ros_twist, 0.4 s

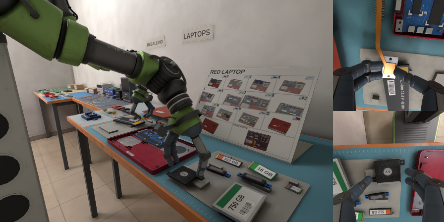R 233 -302 841, 0 0 -100, -5 100 0, 72, tips 0 -45 146, 12 43 147, -12 44 146. L 403 154 838, 4 1 -100, -100 1 -4, 20, tips 0 18 129, 12 -18 131, -12 -18 131. Base. Camera -71 -600 1089, 62 75 -24, 76 -65 -5

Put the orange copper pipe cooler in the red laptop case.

right_twist: {linear: {x: 0.000, y: -0.001, z: 0.000}, angular: {x: 0.00, y: 0.00, z: 0.00}}
right_gripper: {position: 0.072}
right_thumb: {thumb_x: 0.000, thumb_y: 0.000, thumb_z: 0.000}
right_index: {index_x: 0.000, index_y: 0.000, index_z: 0.000}
right_middle: {middle_x: 0.000, middle_y: 0.000, middle_z: 0.000}
left_twist: {linear: {x: -0.058, y: -0.222, z: -0.001}, angular: {x: 0.01, y: 0.03, z: 0.00}}
left_gripper: {position: 0.005}
left_thumb: {thumb_x: 0.000, thumb_y: 0.000, thumb_z: 0.000}
left_index: {index_x: 0.000, index_y: 0.000, index_z: 0.000}
left_middle: {middle_x: 0.000, middle_y: 0.000, middle_z: 0.000}
cmd_vel: {linear: {x: 0.000, y: 0.000}, angular: {z: 0.000}}
